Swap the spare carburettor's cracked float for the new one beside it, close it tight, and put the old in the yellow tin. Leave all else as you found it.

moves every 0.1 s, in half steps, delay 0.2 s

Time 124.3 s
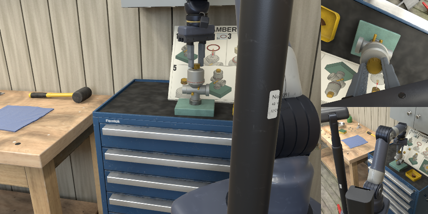C520 R527551491500600500410500457031e543470411

R501498498500474500500
R501498498500430500500
R501498498500402500500
R501498498500394500500
R501498498500392500500
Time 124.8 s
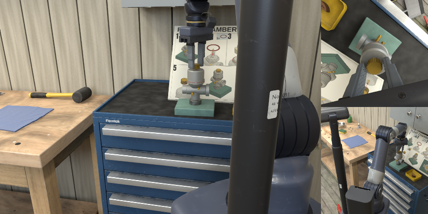C520 R527551491500600500430500429033e543470411

R501498498500392500500
R501500498501392498500
R501500498501392498500
R501498498498392499500
R501498498498392499500
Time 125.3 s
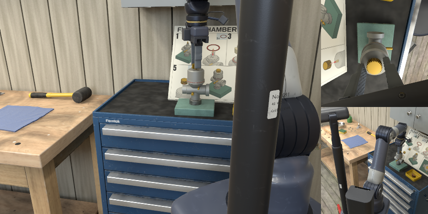C520 R527551491500600500525500403033e543470411

R503500500500392500500
R501500498500390500500
R501498498498392499500
R501498498500392497500
R501500498500392500500
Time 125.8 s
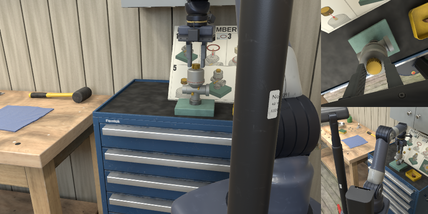C520 R527551491500600500596500472033e543470411

R501498498500394500500
R501498498500394500500
R500498500500392500500
R501500498500392497500
R501500498500394497500
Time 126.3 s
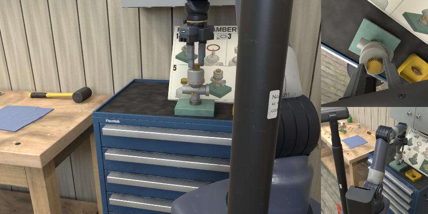C520 R527551491500600500574500568033e543470411

R501498498500392500500
R501498498500392500500
R501500498500392500500
R501500498500392500500
R501498498501394498500
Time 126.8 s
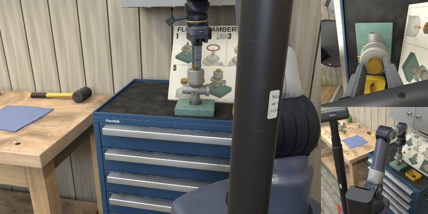C520 R527551491500600500480500598033e543470411

R501498498501394498500
R501498498498392499500
R501500498498394499500
R500500500500416500500
R500498500500458500500
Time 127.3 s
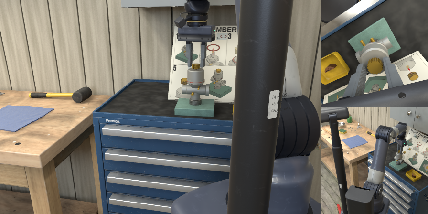C520 R527551491500600500406500535033e543470411

hold
hold
R501500498502502501467
hold
R501498498500500500500
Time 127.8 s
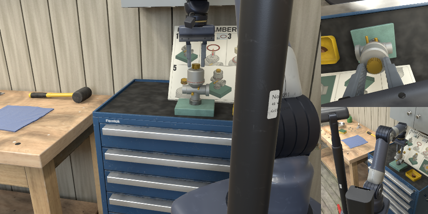C520 R527551491500600500400500507031e542470411

hold
R501498498500508500500
R501498498500546500500
R501498498500586500500
R501498498500602500500
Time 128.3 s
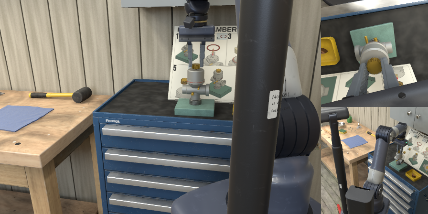C520 R527551491500600500401500514025e543470411

R501498498502606501500
R501498498502608501500
R501498498502608501500
R501498498502606501500
R501498498500608503500
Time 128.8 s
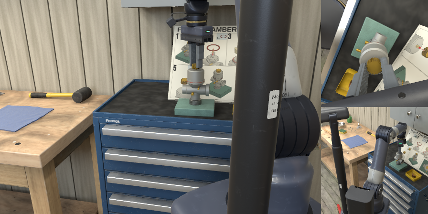C520 R527551491501600500457500590025e542470411

R501498498502610501500
R501498498502608501500
R501498498502610501500
R501498498502608501500
R501498498502606501500
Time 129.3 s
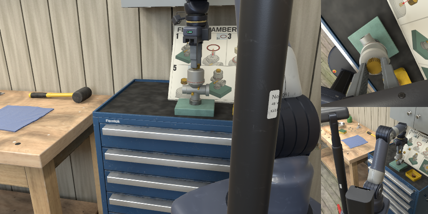C520 R527551491500600500556500583025e542470411

R501498498502606501500
R501498498502610501500
R501498498502608501500
R501498498502608501500
R501498498502608501500
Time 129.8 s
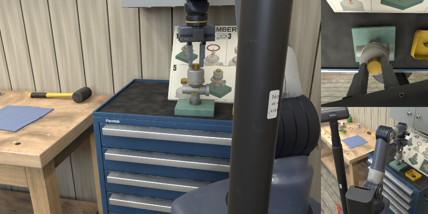C520 R527551491500600500600500496025e542470411

R501498498502608501500
R501498498502608501500
R501498498502608501500
R501498498502610501500
R501498498503610502500
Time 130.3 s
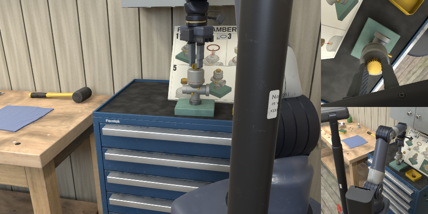C520 R527551491501600500549499413025e542470411

R501498498503610502500
R501498498502606501500
R501498498502608501500
R501498498502610501500
R501498498502602501500
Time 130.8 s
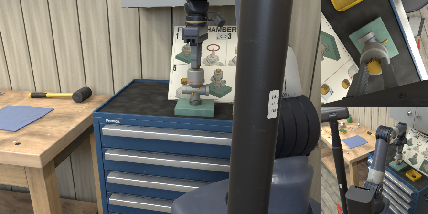C520 R527551491500600500450500413025e542470411

R501498498500562500500
R501498498500522500500
hold
hold
R501498498500500500510
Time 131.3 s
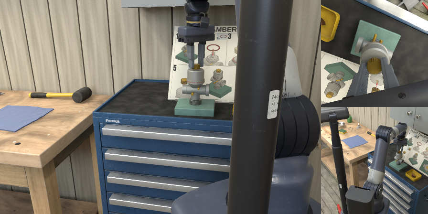C520 R527551491500600500410500456025e543470411

R501498498500500500508
hold
hold
R501500498500476500500
R501500498500432500500
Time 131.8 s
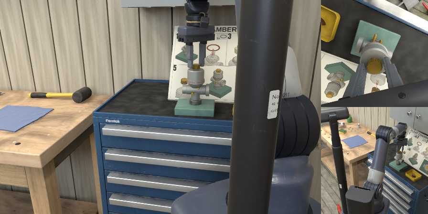C520 R527551491500600500410500456033e543470411

R501498498500402500500
R501498498500392500500
R501500498500394500500
R501500498500392500500
R501498498501390498500
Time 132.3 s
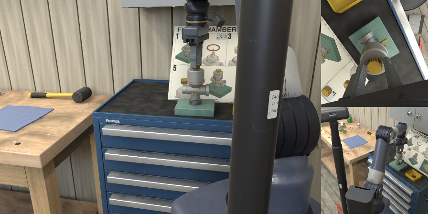C520 R527551491500600500464500407033e543470411

R501498498501392498500
R501500498498394499500
R501500498498394499500
R501498498500394500500
R501498498500392500500
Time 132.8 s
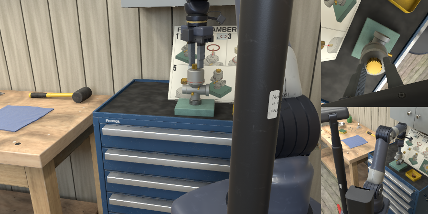C520 R527551491500600500562500421033e543470411

R503500500498392499500
R501500498498392499500
R501498498500394500500
R501498498500392500500
R501500498501392498500
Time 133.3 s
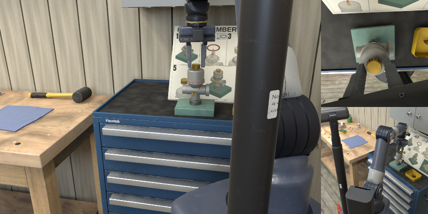C520 R527551491500600499599500512033e543470411

R501500498501390498500
R501498498500392500500
R501498498498392499500
R501500498498392499500
R500500500500392500500
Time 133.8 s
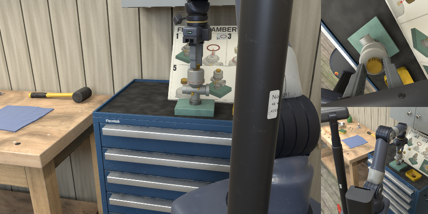C520 R527551491500600500541500591033e543470411

R500498500501392498500
R501498498501392498500
R501498498500392500500
R503500500500394500500
R501500498500392500500
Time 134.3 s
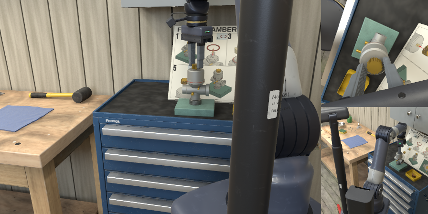C520 R527551491500600500443500582033e542470411

R501498498500392497500
R501498498501416498500
R501500498500460500500
hold
hold
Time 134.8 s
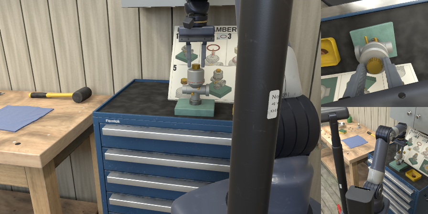C520 R527551491500600500400500508033e543470411

hold
R501498498500502500467
hold
hold
hold
hold
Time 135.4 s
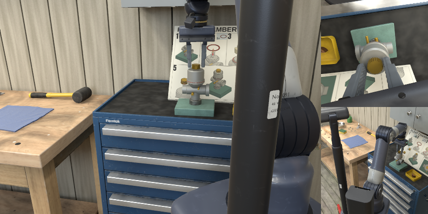C520 R527551491500600500400500507033e543470411

hold
hold
hold
R501500498500524500500
R501500498500568500500
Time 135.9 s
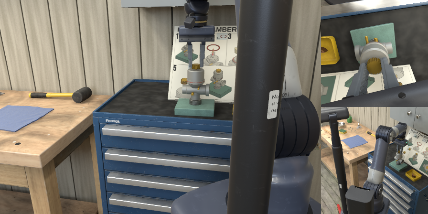C520 R527551491500600500400500507025e543470411

R501500498502598501500
R501500498502606501500
R501500498502608501500
R501500498500608503500
R501500498500608503500
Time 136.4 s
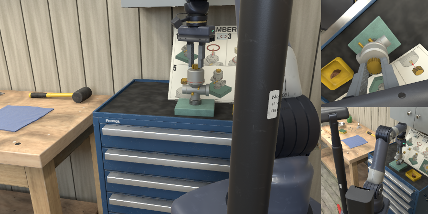C520 R527551491500600500424500565025e542470411

R501500498502610501500
R501500498502608501500
R501500498502608501500
R501500498502606501500
R502500497502608501500
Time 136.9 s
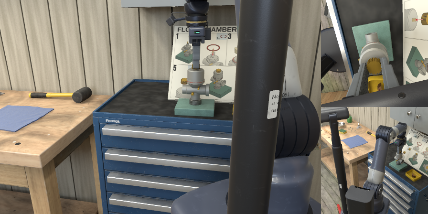C520 R527551491500600500518500598025e542470411

R502500497502608501500
R502500497500610500500
R502500497500608500500
R502500497502608501500
R501500498500606503500
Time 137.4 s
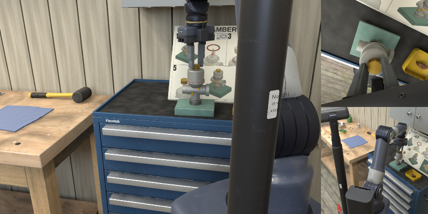C520 R527551491500600500593500536025e543470411

R501500498500608503500
R501500498500610503500
R501500498502608501500
R501500498502608501500
R501500498502608501500
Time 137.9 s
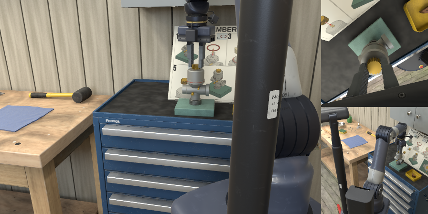C520 R527551491500600500579500438025e542470411

R501500498502606501500
R501500498502608501500
R501500498502608501500
R501500498502608501500
R501500498502608501500
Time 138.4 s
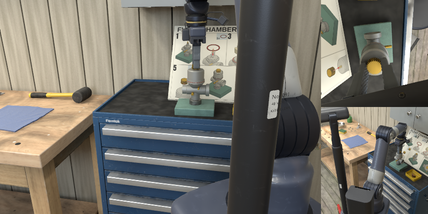C520 R527551491500600499489499401025e542470412

R501500498502610501500
R501498498502584501500
R501498498502540501500
hold
hold
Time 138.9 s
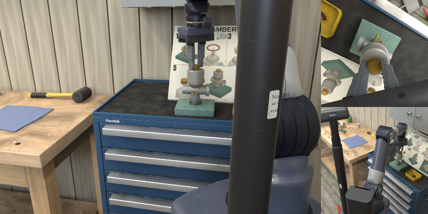C520 R527551491500600499412500452025e543470411

R501498498500500500510
R501498498500500500508
hold
hold
R501500498500492500500
